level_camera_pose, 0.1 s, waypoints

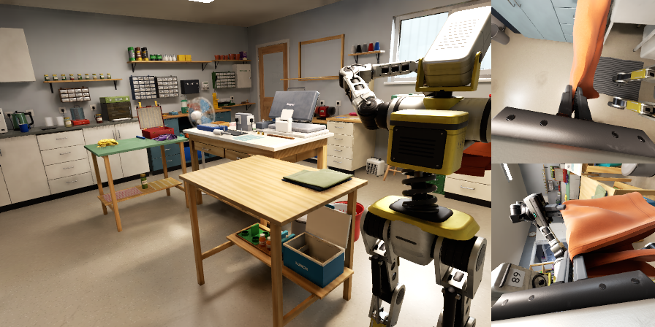R 974 145 1065, -86 20 46, 27 96 9, 4. L 841 149 1224, 48 85 -21, -74 26 -62, 6. Base. Camera 549, -1 27 96, 100 5 0
R743536516414520546527596509004 L710537556548585479426526438006 B500500500

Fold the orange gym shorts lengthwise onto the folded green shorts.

R743536517414520546527596509001 L710537556547585478425526439006 B617500500
